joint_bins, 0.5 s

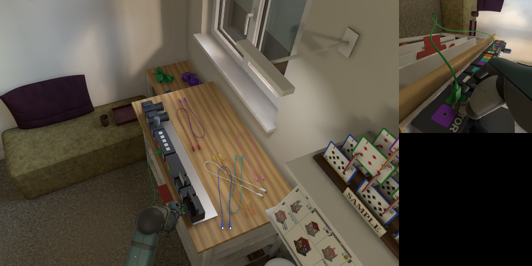R joints 31 51 110 -35 -67, 571 -334 851, 15 -73 -66, 95 29 -11, 13, tips 16 27 124, 15 68 126, 6 42 71. Torso joints 670. Base. Camera -194 -134 2351, 63 -22 -75, -28 -96 4

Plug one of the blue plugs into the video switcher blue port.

125 92 147 148 141 34 128 128 128 128 128 128 128 129 129 128 128 128 128
